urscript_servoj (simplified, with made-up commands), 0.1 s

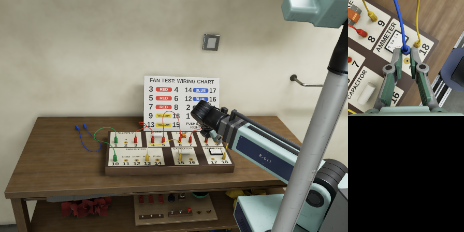R joints -38 95 14 14 -37 -96 92, 509 183 153, 33 -50 -80, -84 -54 -1, 12. Torso joints 647. Base. Camera -560 622 884, 85 -18 -49, -16 -98 9
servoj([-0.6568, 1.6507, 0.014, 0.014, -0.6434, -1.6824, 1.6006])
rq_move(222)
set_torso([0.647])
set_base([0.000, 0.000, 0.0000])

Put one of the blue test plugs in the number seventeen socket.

servoj([-0.6889, 1.5636, 0.015, 0.015, -0.6288, -1.6398, 1.6772])
rq_move(255)
